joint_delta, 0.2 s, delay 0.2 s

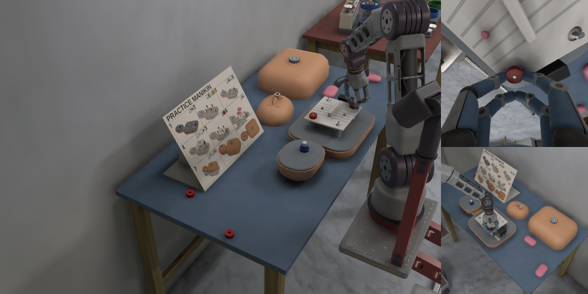R joints 48 17 114 -16 47 -1, 597 -394 120, -12 -17 -98, 81 -59 1, 23, tips 18 -19 146, 18 20 146, -18 6 140, -18 -5 140. Torso joints 311. Base. Camera 129 1196 1108, 47 -65 -60, -83 -55 -5

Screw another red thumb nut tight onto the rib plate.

R507532450546607949485t500523491i500468485m500484493r500516493 B500500500
